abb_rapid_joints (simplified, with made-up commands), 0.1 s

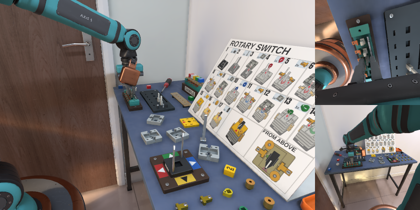R joints -33 -2 116 0 66 116, 521 297 832, 0 0 -100, 99 12 0, 15. Camera 487 -517 1119, 17 90 -40, 98 -19 0
MoveAbsJ [-32.8,-2.0,115.6,0.1,66.3,115.8], v10, fine, tool0;
g_MoveTo 14.5;

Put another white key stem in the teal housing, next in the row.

MoveAbsJ [-32.8,-2.1,115.5,0.1,66.6,115.7], v10, fine, tool0;
